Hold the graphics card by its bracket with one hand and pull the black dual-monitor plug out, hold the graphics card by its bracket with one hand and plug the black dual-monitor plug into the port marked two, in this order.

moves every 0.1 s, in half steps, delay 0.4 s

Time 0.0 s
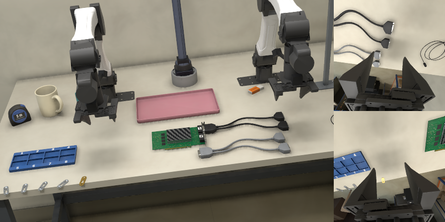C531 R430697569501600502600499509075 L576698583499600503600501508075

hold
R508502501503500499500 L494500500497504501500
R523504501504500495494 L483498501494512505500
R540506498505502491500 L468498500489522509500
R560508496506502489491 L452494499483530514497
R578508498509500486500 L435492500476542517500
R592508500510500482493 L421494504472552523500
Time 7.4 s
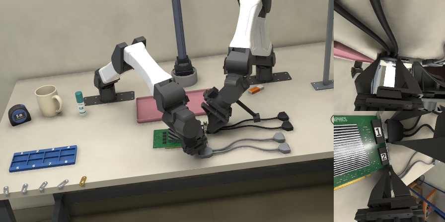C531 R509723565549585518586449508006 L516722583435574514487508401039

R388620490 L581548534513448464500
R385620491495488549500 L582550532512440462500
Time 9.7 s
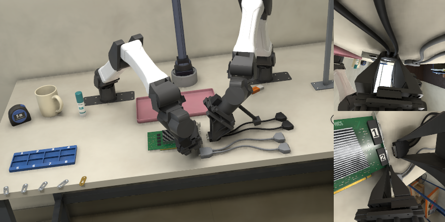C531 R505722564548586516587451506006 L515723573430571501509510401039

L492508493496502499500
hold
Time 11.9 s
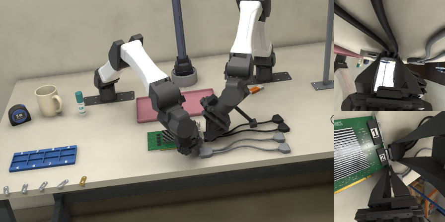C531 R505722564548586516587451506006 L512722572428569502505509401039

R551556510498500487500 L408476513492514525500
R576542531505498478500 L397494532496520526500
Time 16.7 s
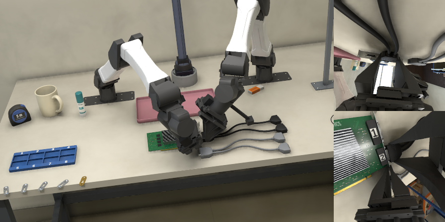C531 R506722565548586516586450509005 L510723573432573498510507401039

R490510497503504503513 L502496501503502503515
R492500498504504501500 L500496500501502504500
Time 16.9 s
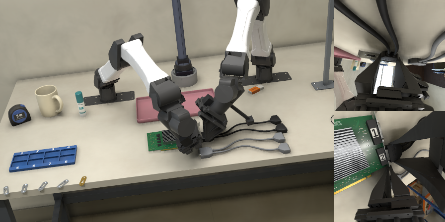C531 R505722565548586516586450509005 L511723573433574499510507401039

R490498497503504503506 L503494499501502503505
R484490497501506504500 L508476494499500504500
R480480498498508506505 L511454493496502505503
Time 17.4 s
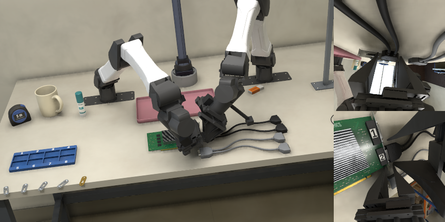C531 R506721565549585517586449507018 L510723573431573499509507401054

R475434492487508502500 L529408488
R477430493487508500505 L530414491
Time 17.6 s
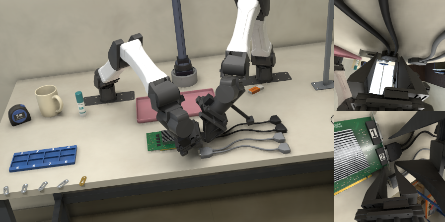C531 R505721565549586517586450505024 L511722573431573500509508401057

R480434496489508501500 L529428495
R483442501491506501500 L526440498495500503503
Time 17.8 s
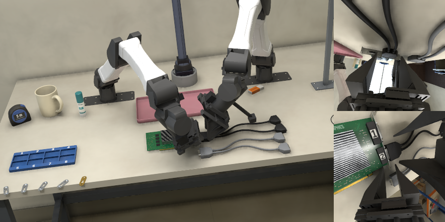C531 R503719565548586515587451504029 L512719573431573501508509401060

R484454503493506502500 L520454498
R484466503 L514462496
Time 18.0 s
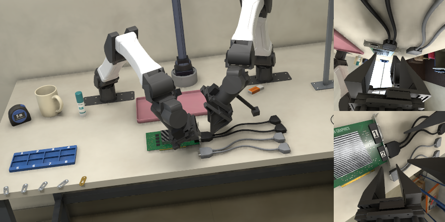C531 R501714564548587511587452504034 L515712572431572500508508401063

R486478504
hold
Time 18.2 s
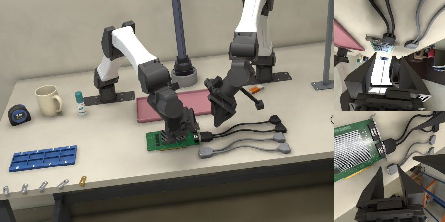C531 R500708563549587506587451504039 L518706572431572500508508401063

hold
hold
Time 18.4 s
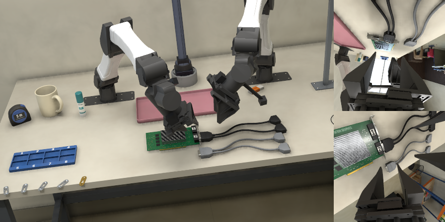C531 R499704563549587504587451504039 L520703572431572500508508401066

R491486501
hold
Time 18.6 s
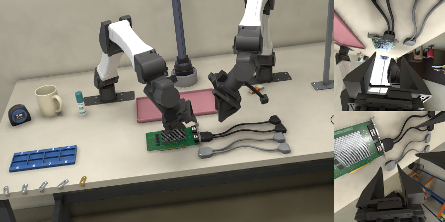C531 R499703564549587503587451504039 L521702572431572500508508401066

hold
hold
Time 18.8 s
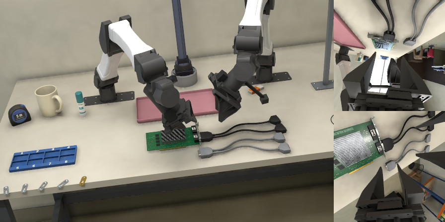C531 R499703564549587503587451504039 L521703572431572500508508401066

hold
hold
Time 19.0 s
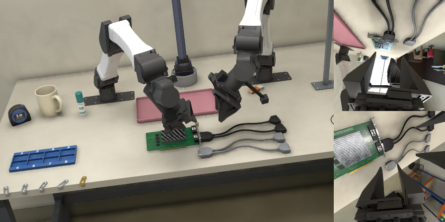C531 R499703564549587503587451504039 L521703572431572500508508401066

hold
hold
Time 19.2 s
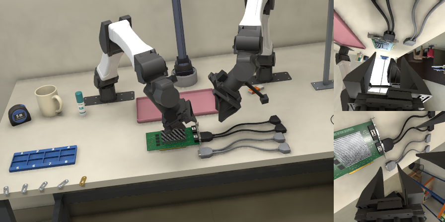C531 R499703564548587504587451503039 L521703572431572500508508401066

hold
hold
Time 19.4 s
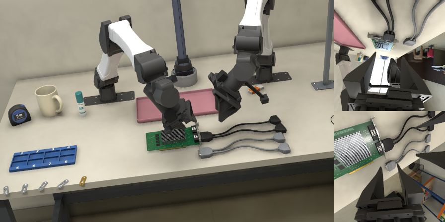C531 R499703564549587504587451503039 L521703572431572500508508401066

done
